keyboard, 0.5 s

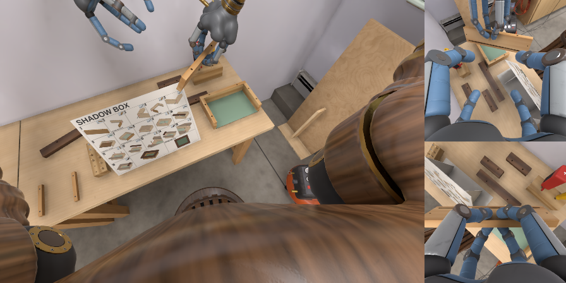R -34 409 542, -46 89 6, 84 41 35, 22, tips 0 -21 178, 19 -2 178, -2 21 178, -21 2 177. L -236 308 545, 70 71 -6, 43 -50 -75, 113, tips 0 66 179, 67 0 179, 0 -66 179, -66 0 179. Base. Camera 746, 0 91 42, 100 0 0

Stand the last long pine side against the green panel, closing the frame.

R> d85 f61 s35 k7 e15 l10 x15 thumb -1 1 0
